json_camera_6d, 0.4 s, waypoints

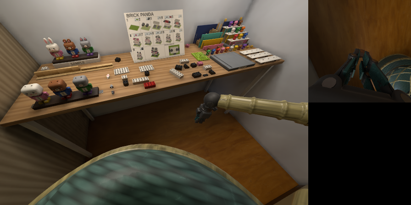R 331 132 763, 1 64 77, -11 77 -63, 11. Base. Head 15 50. Camera 1159, 0 -64 -77
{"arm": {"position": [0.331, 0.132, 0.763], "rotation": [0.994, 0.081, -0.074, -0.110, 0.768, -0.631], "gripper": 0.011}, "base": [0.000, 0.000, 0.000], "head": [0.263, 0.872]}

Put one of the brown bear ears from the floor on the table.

{"arm": {"position": [0.331, 0.032, 0.638], "rotation": [1.000, 0.021, -0.023, -0.031, 0.767, -0.641], "gripper": 0.000}, "base": [0.000, 0.000, 0.000], "head": [0.264, 0.872]}
